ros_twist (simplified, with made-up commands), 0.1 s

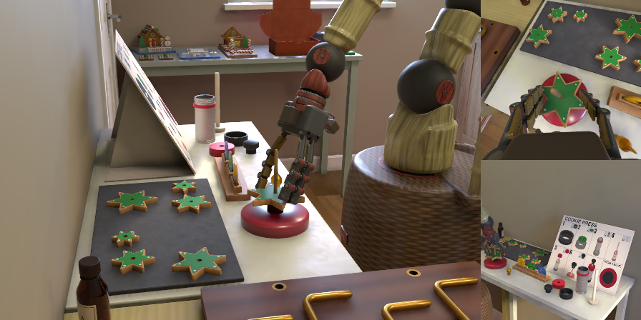R 403 182 78, 40 30 -87, 49 -87 -7, 80. Camera 563 1211 512, -8 -94 -34, -100 8 0

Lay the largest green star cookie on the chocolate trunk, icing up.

twist: {linear: {x: 0.000, y: 0.000, z: 0.000}, angular: {x: 0.00, y: 0.00, z: 0.00}}
gripper: {position: 0.075}
